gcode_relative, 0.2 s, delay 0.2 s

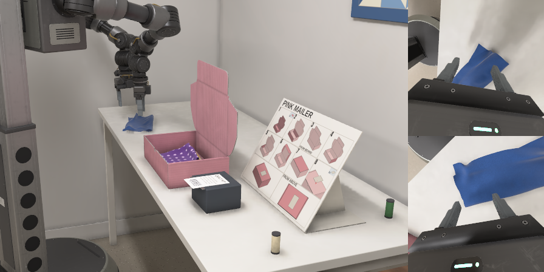R 451 -62 862, 1 -1 -100, 69 73 0, 73. L 503 106 862, 2 -5 -100, 96 -29 4, 73. Base. Camera -855 -1849 1412, 66 70 -29, 73 -69 1

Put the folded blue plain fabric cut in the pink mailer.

T1 G91 G1 X11.8 Y0.5 Z0.5 A1.2 B1.4 C-0.7 S72.7
T2 G91 G1 X-8.5 Y-4.8 Z0.6 A-0.2 B0.8 C7.5 S72.7
